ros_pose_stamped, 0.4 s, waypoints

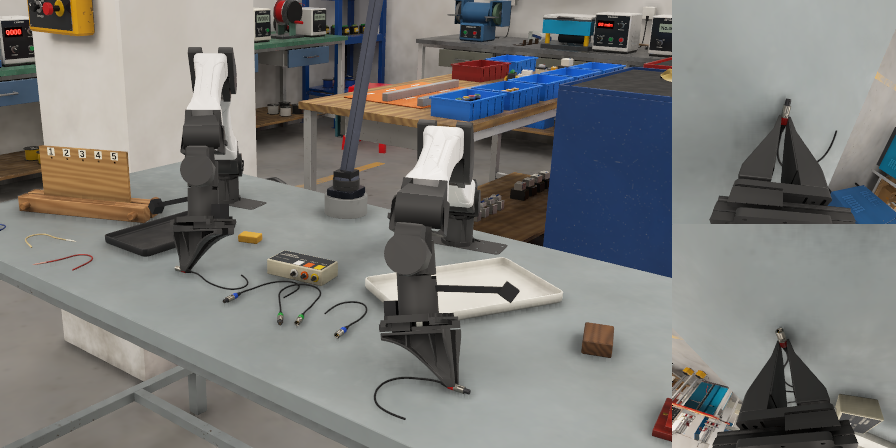R 485 -83 15, 28 18 -94, -96 3 -28, 9. L 642 509 15, 35 26 -90, 94 -8 34, 9. Camera 1588 839 564, -83 -45 -31, -48 88 1
right_pose: {position: {x: 0.4852, y: -0.0832, z: 0.0146}, orientation: {x: -0.697, y: 0.697, z: -0.034, w: 0.164}}
right_gripper: {position: 0.0088}
left_pose: {position: {x: 0.6416, y: 0.5088, z: 0.0152}, orientation: {x: 0.701, y: 0.676, z: 0.224, w: 0.029}}
left_gripper: {position: 0.0087}

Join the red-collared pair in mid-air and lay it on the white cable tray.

right_pose: {position: {x: 0.4834, y: -0.0850, z: 0.0172}, orientation: {x: -0.701, y: 0.695, z: -0.034, w: 0.155}}
right_gripper: {position: 0.0000}
left_pose: {position: {x: 0.6358, y: 0.5070, z: 0.0188}, orientation: {x: 0.702, y: 0.679, z: 0.211, w: 0.023}}
left_gripper: {position: 0.0000}
